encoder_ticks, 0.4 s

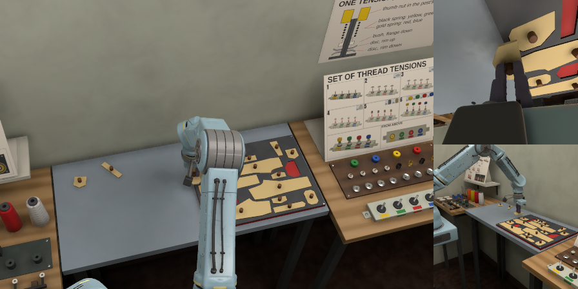R joints 20 49 13 91 -28 48 -1, 617 -114 61, 0 0 -100, -20 -98 0, 10. Torso joints 540. Base. Camera -263 146 1343, 59 -22 -78, -29 -95 5
2275,2604,2197,3086,1735,2599,2034,10,540,0,0,2048

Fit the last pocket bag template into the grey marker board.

2414,2632,2216,3023,1701,2643,1876,1,539,0,0,2048
